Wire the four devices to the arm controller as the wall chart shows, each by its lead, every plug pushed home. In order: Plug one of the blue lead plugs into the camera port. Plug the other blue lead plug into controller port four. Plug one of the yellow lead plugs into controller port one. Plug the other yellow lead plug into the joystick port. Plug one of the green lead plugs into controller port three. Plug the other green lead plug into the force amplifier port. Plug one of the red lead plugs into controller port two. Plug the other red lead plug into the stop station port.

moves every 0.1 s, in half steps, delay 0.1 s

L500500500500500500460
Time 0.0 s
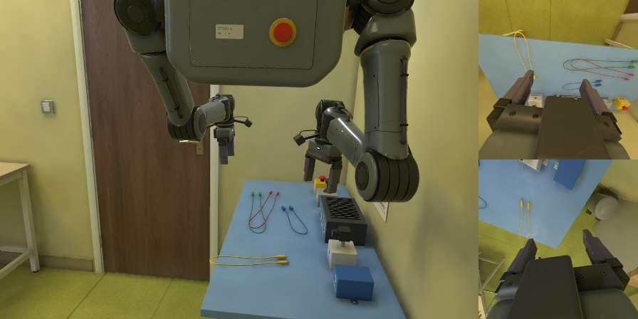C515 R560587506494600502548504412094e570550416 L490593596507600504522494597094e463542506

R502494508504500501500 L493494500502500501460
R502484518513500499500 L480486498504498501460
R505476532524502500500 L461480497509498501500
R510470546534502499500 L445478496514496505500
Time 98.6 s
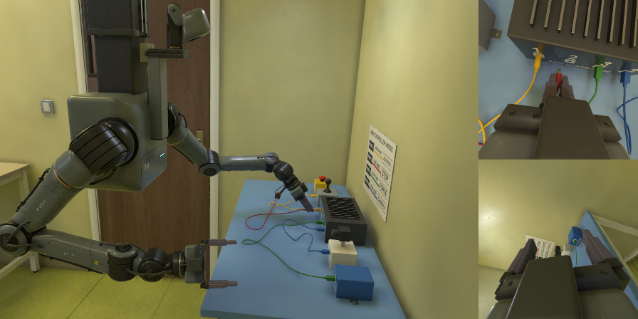C515 R500627465600496502504589455094e357612472 L586664637560580492487500401011e469610635

L513514477
L516508487
L518502495
L516500499
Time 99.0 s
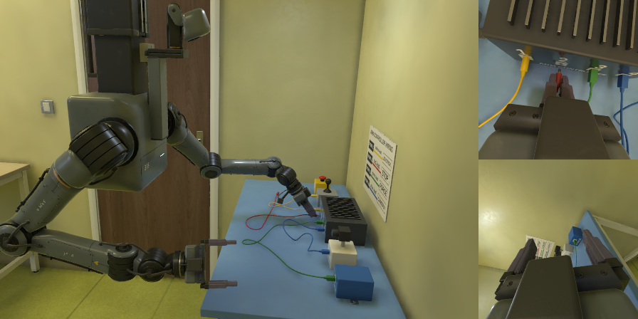C515 R500627465600496502504589455094e357612472 L590666633560580493487500401011e472610633

L514500497
L514500497
L514498497498500499500
L518494498498500496500
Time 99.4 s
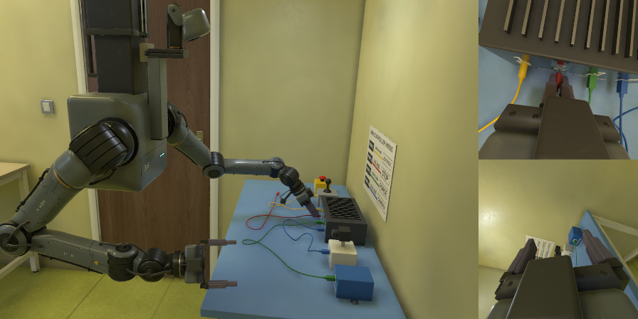C515 R500627465600496502504589455094e357612472 L591666633559580492487500401011e475609631

L522490496500500493500
L528486495498500492500
L532484493498500492500
L532484493498500492500
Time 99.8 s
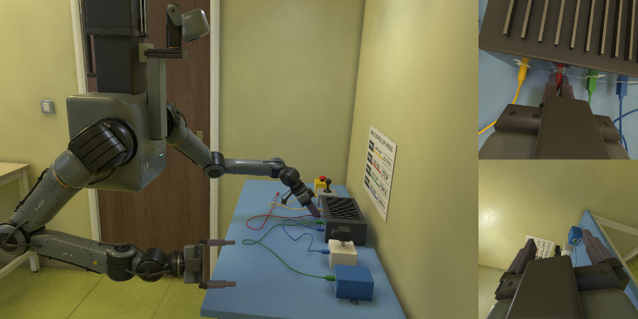C515 R500627465600496502504589455094e357612472 L593666632560579492487500401011e476609630

hold
L525486495
L522488496499500494500
L513492499499500497500
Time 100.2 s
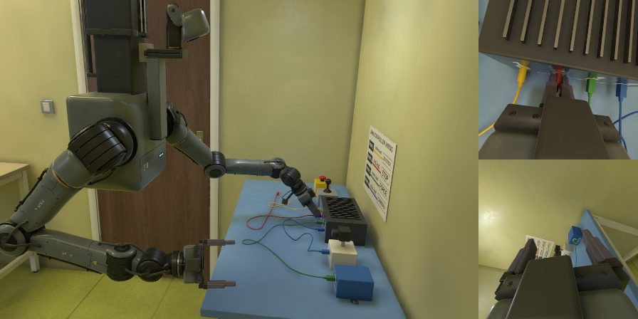C515 R499627465600496502504589455094e357612472 L593666632560579492487500401011e476608630

L503498502500500500500
L498502503499500502500
L496504502
L496504502502500501500
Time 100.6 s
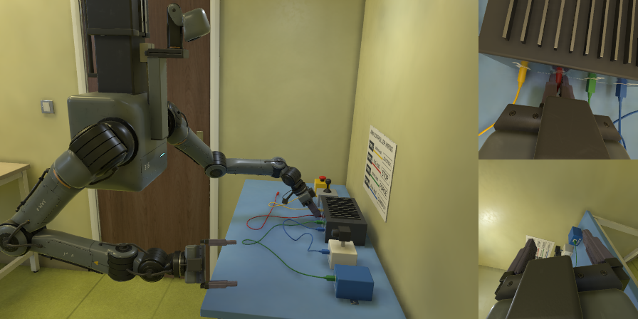C515 R501627465600496502504589455094e357612472 L593666632560580492487500401011e476609631

hold
hold
L499502502
L499500502500500500519
L501500503
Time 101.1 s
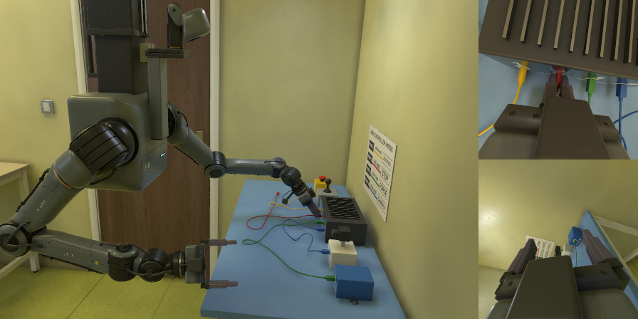C515 R500627465600496502504589455094e357612472 L593666632560580492487500401011e476609631

hold
hold
L500498500
hold
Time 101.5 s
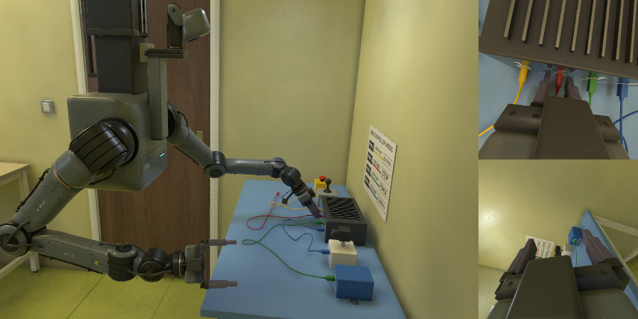C515 R500627465600496502504589455094e357612472 L593666633560580492487500401030e476609631

L498498499
L489490502
L477478506500498500500
L459468513499496502500
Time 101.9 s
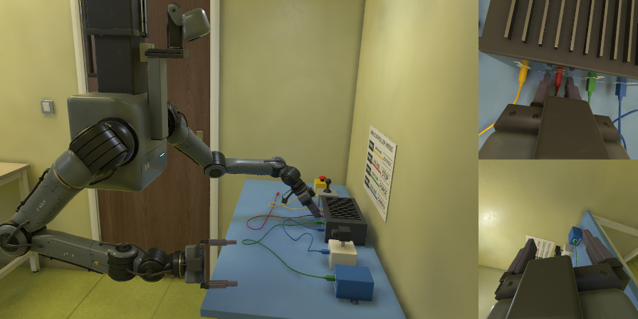C515 R500627465600496502504589455094e357612472 L591664633560580493488500401030e473609633

L444466522498494503500
L427466539495488507500
L416470551494482508500
L412476561494480508500
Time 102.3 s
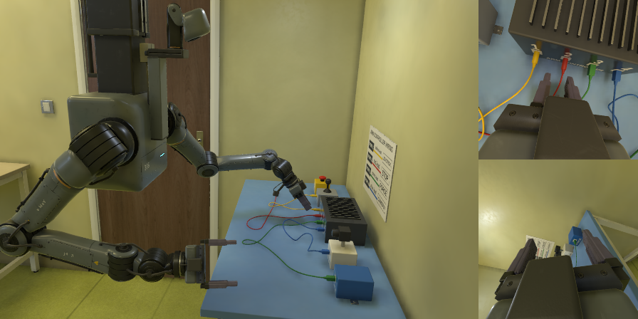C515 R500627465600496502504589455094e357612472 L578657640558582495495498400030e461610640

L411482562493478510500
L411486565493476510500
L413488566495474511500
L412490568496474509500
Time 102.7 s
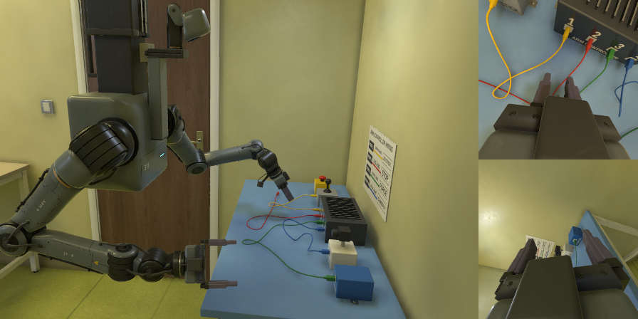C515 R500627465600496502504589455094e357612472 L559653654553585501512494401030e449609646

L411492570496474509500e437470539
L410496571496474509500e431446554
L414494572496472509500e432440550
L415494570494472508500e436446536
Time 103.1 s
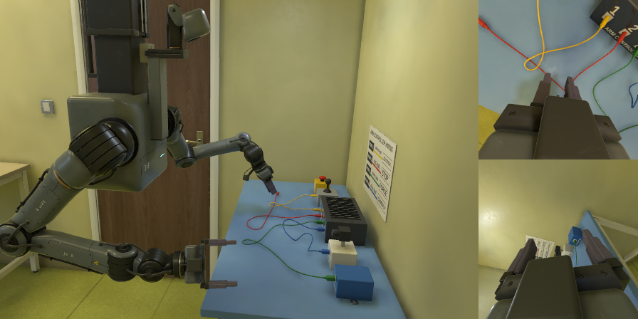C515 R500627465600496502504589455094e357613472 L537651671545589510535493407030e434600656

L415496568495472507500e440456524
L414498569497472508500e443460519
L412498571497472508500e445460516
L416498573500472507500e450466509
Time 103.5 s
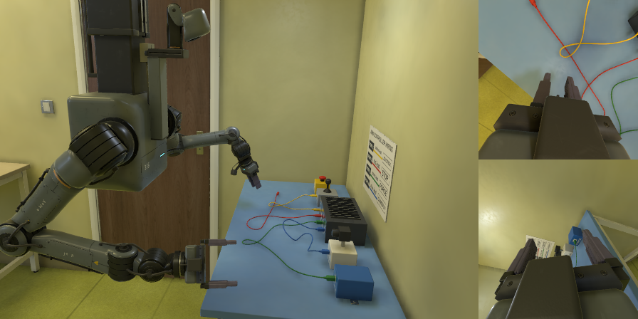C515 R500627465600496502504589455094e357613472 L518650687537591516554492416030e421591660

L417498571501472506500e457482499
L415500570499470504500
L412500571499470504500
L414500572501470506500
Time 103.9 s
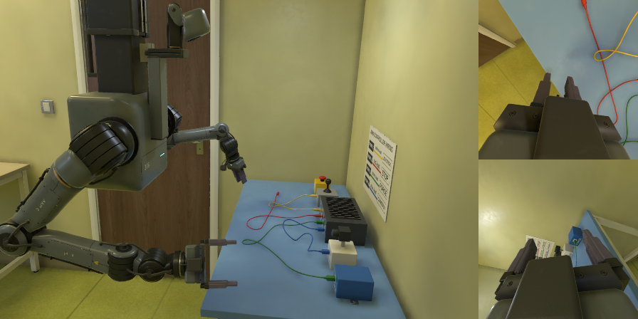C515 R500627465600496502504589455094e357612472 L500650703530593523572494430030e412589659

L417500571501470506500
L417502571502470504500
L414502572502470504500
L414502572505470503500
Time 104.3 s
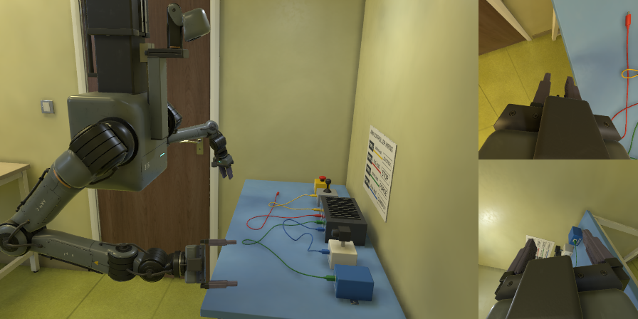C515 R500627465600496502504589455094e357612472 L484650717522593529584496446030e406588658

L420500571505470503500
L428502562503474502500
L439500553504478501500
L453502540504482501500
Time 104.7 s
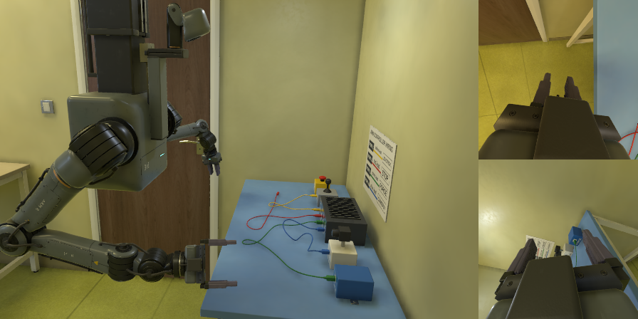C515 R500627465600496502504589455094e357612472 L467651732514593535594499465030e403587657

L466502528503488502500
L484500516502494501500
L497498505
hold
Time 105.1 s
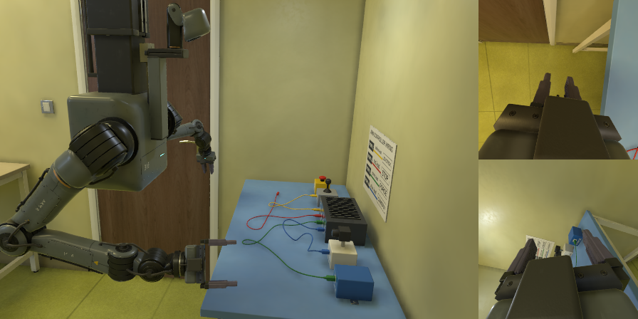C515 R500627465600496502504589455094e357612472 L461651737511592537596500472030e403586657

hold
B501500500
B505500500
B514500500
B524500500
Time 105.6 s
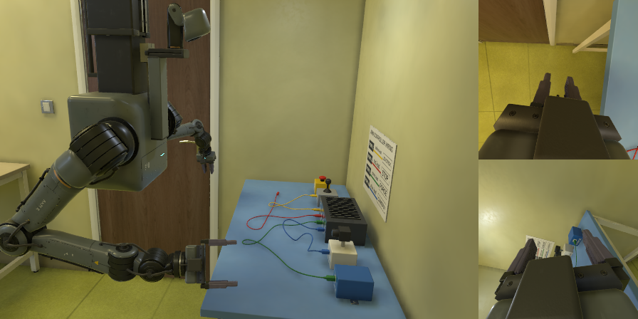C515 R501627465600496502504589455094e359612471 L462651737511592537596500472030e405586657

B534500500
B543500500
B550500500
B556500500
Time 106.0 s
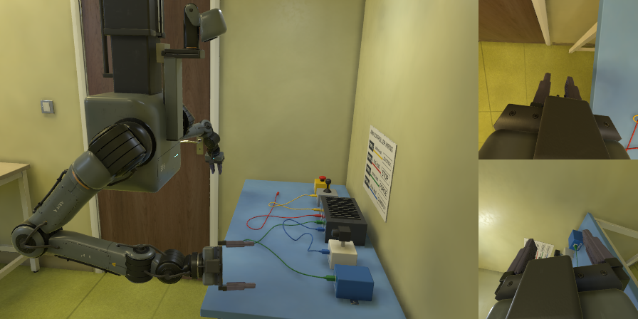C515 R517627463600496502504589455094e377612469 L478651735511592537596500472030e423586655

B561500500
B565500500
B567500500
B568500500
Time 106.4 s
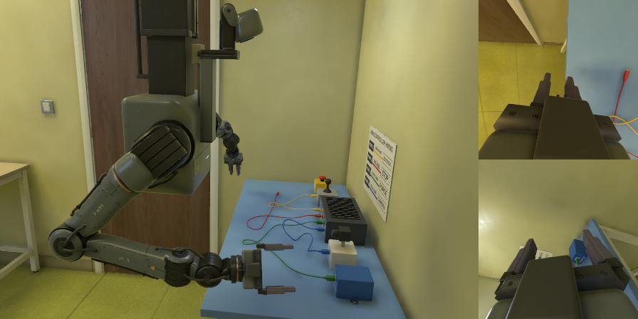C515 R549627458600496502504589455094e405612465 L509651731511592537596500472030e451586651

B566500499
B563500499
B559500500
B554500500
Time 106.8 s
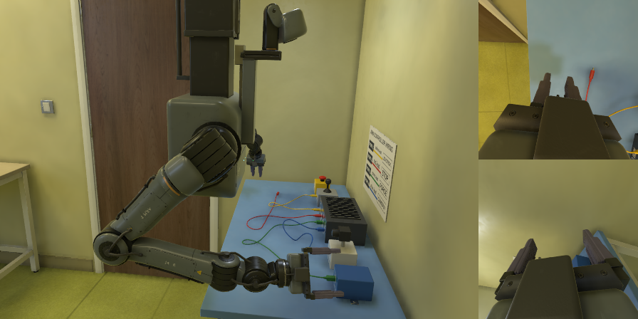C515 R574627455600496501504589455094e433612462 L535651727511592537596500472030e479586647

B548500500
B540500500
B530500500
B520500500
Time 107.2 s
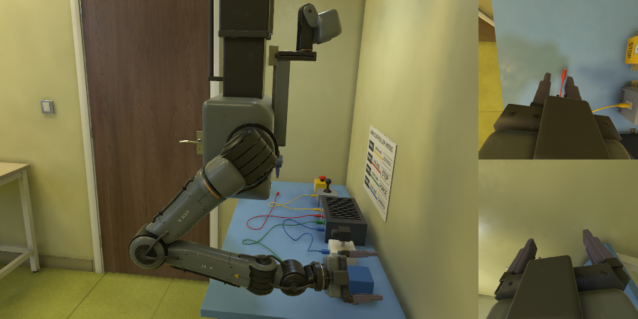C515 R595627452600496501504589455094e451612459 L556651724511592537596500472030e497586645

B511500500
hold
hold
hold
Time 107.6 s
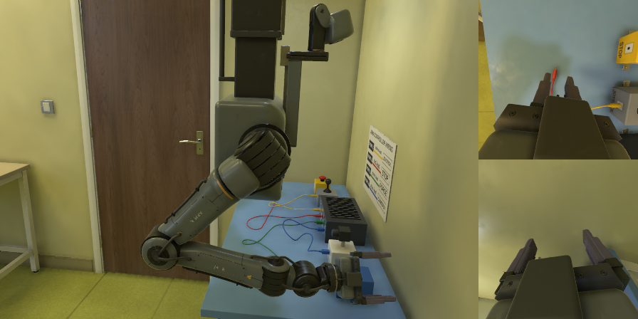C515 R597627452600496501504589455094e454612459 L558651724511592537596500472030e500586644

hold
hold
hold
hold
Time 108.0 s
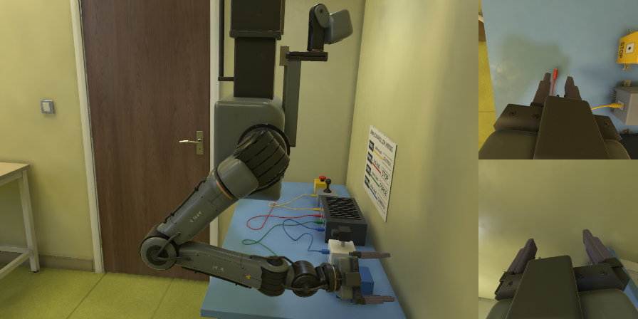C515 R597627452600496501504589455094e453612459 L558651724511592537596500472030e500586644

L497522501
L497546501
L497570498
L498580499
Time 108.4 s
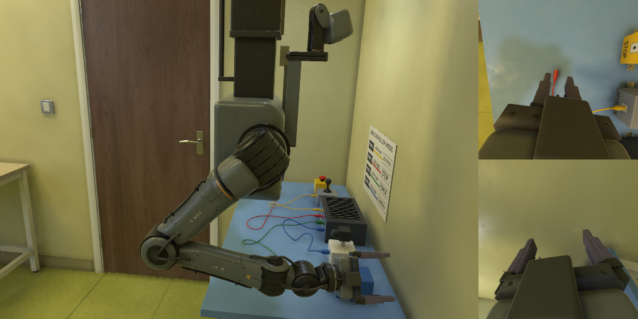C515 R597627452600496501504589455094e454612459 L558657724511592537596500472030e500589643

L497576501
L499562502
L500548500
L500534500500500500470
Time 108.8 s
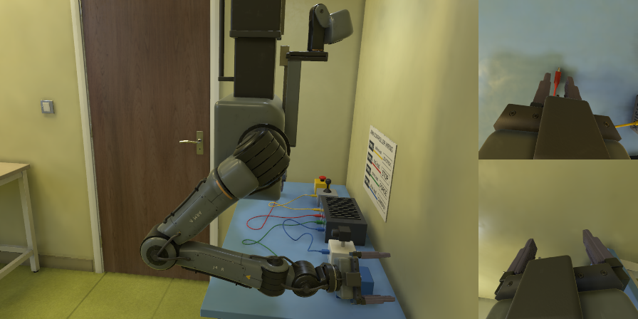C515 R597627452600496501504589455094e454612459 L558673724511592537596500472030e503594642

L500516500
L500504500
hold
hold
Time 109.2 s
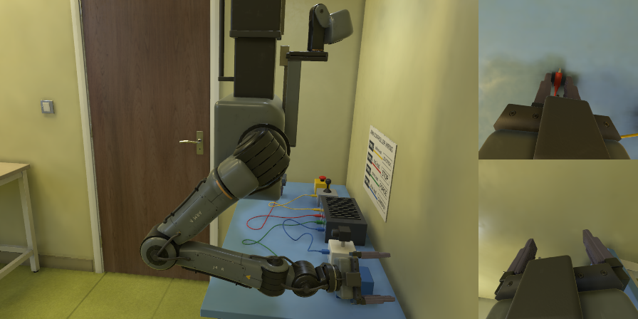C515 R597627452600496501504589455094e454612459 L558676724511592537596500472014e504594642

hold
L498498499
L500484500
L502466501502502501500
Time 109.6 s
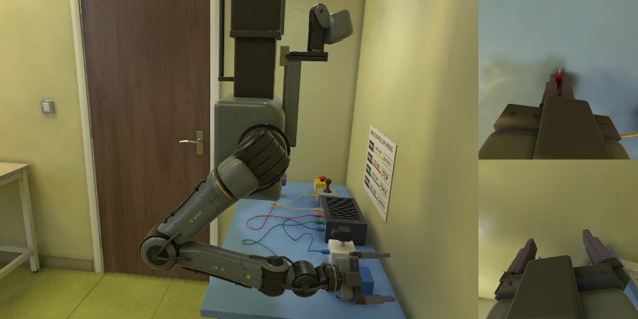C515 R597627452600496501504589455094e454612459 L557675724511592537596500472011e503594642

L504448505503504502500
L508434510505510506500
L521424519510524514500
L533424530514538522500e517466524
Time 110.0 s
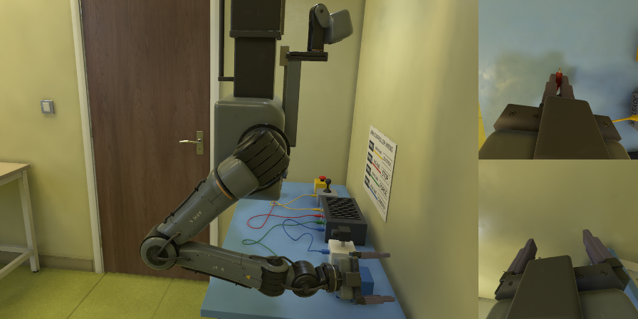C515 R597627452600496501504589455094e454612459 L560661726510591541592507462011e502588644

L538438536516544526500e525468524
L541456536516548523500e530478520
L542470534512550521500e531476519
L545478533511552520500e532480517
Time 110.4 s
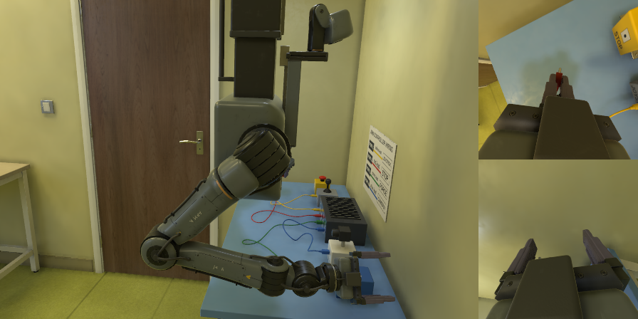C515 R597627452600496501504589455094e454612459 L569650734510588547570527434011e508582649

L548484533510554517500e533484515
L547490530508554513500
L547494530506556509500
L550500530505558506500
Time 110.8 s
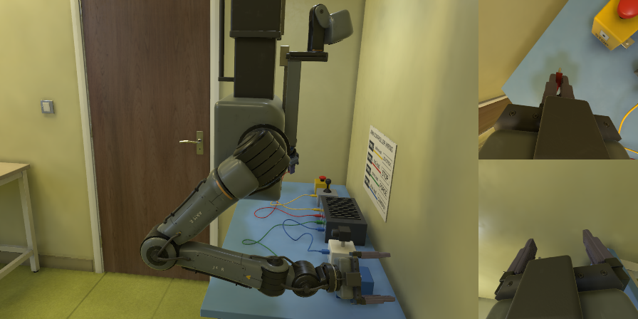C515 R597627452600496501504589455094e454612459 L581648741523586545530538412011e516577653

L555506526506558502500
L554512520506554499500
L539512514504536498500
L525508510501520498500
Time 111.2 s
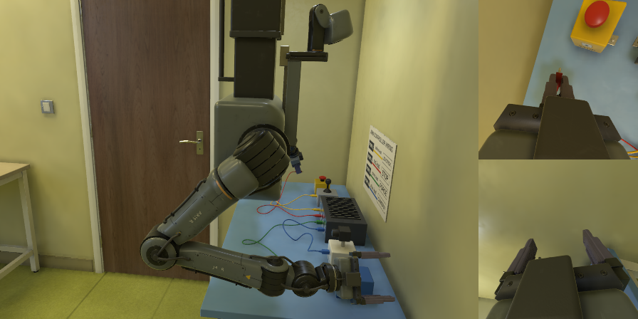C515 R597627452600496501504589455094e454612459 L590650745537585538500541409011e530572655

L517510504501514498500
L517510504501512498500
L518514502501512498500e537492499
L518508505501512498500e534488499
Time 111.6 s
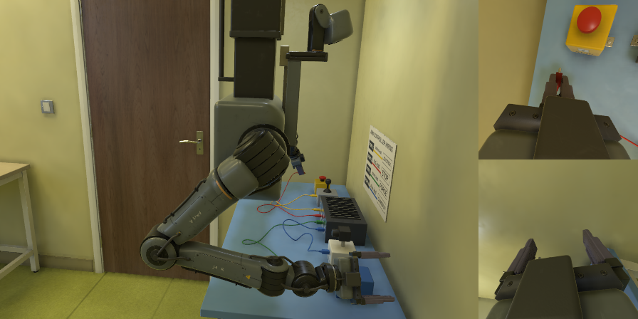C515 R597627452600496501504589455094e454612459 L594652746542584535492542409011e539571655

L515512503e529498496
L515516503500504500500e526504494
L514518500e521506495
L507512500502502501500
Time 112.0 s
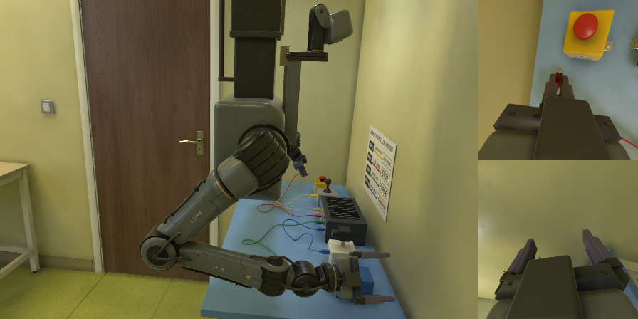C515 R597627452600496501504589455094e454613459 L598655746544584533489542410011e545571654

hold
hold
hold
hold
hold
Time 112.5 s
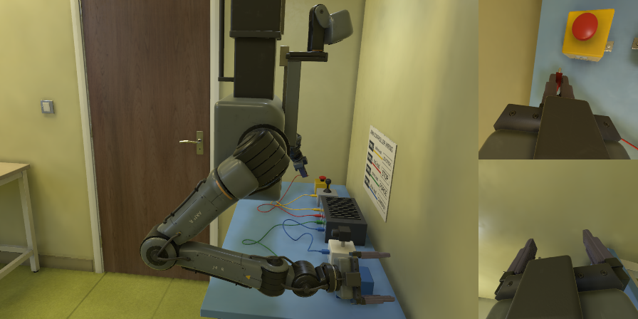C515 R597627452600496501504589455094e454613459 L598656746543584534488542410011e545571654

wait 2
L502510494
L503520485500502500500
L505530479
L505534479
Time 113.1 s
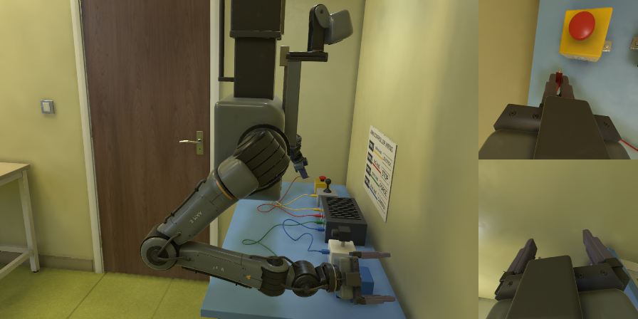C515 R597627452600496501504589455094e454613459 L598659744544584533487542410011e543573654

L508534478
L509530480
L511522484
L512514489
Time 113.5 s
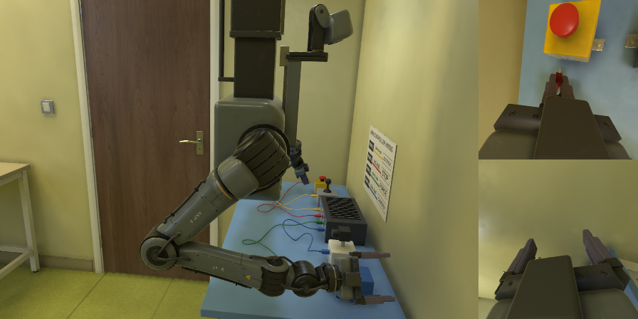C515 R597627452600496501504589455094e454613459 L600666739544584533487542410011e541576653

L515506493
L517502497
L516500499
L516500499
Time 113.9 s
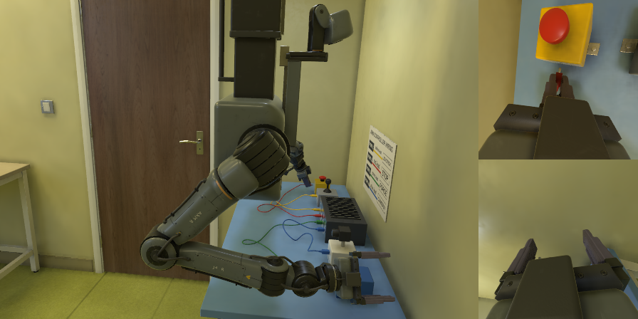C515 R597627452600496501504589455094e454613459 L603667738544584533487542410011e543577652

L513500499
L517498497499500497500
L522498496499502494500
L529496493500504493500
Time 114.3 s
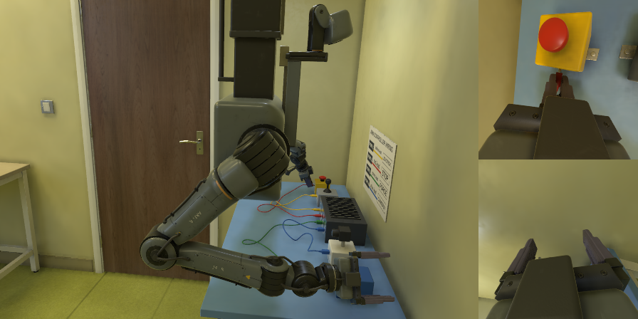C515 R597627452600496501504589455094e454613459 L605667738544584533488542410011e546578651

L535496492498504492500
L538496490497504491500
L536496491
hold
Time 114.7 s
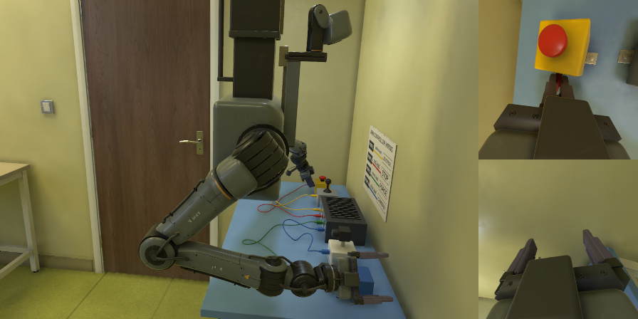C515 R596627452600496502504589455094e454613459 L607667738545583533488542410011e549579650

hold
L528496490499502494500
L516496494499502497500
L504498498500500500500
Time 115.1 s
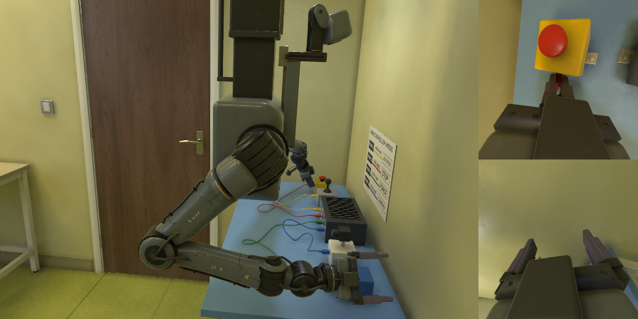C515 R596627452600496501504589455094e453613459 L607667738544584533488542410011e549578651

L500498500500500500500
L497500501500500500500
hold
L498500499
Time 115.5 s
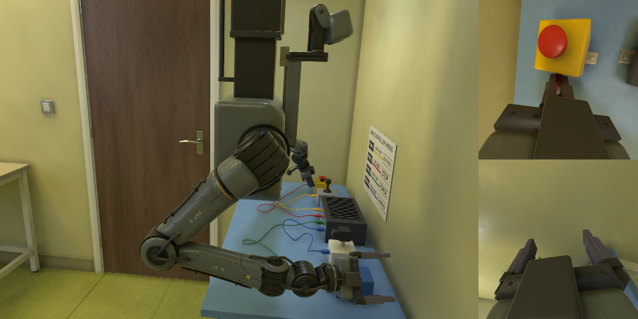C515 R597627452600496501504589455094e453613459 L607667738543584534488542410011e548578651

hold
hold
L500500500
L501500498500500500519
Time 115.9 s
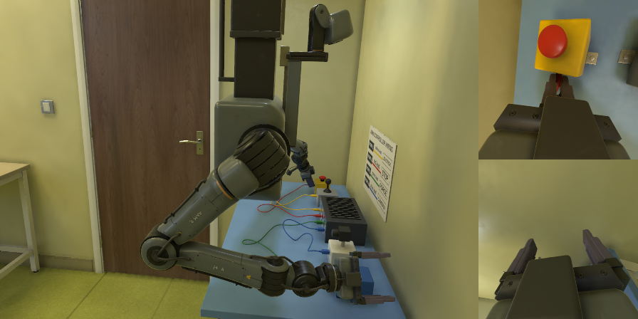C515 R597627452600496501504589455094e454613459 L607667738543584534488542410011e548578651

hold
hold
L500500500
hold
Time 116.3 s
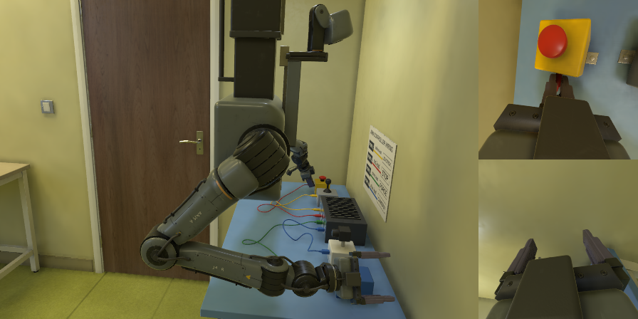C515 R597627452600496501504589455094e454613459 L607667738543584534488542410023e547578651

hold
L498500499
L493494495
L487486494e460486512
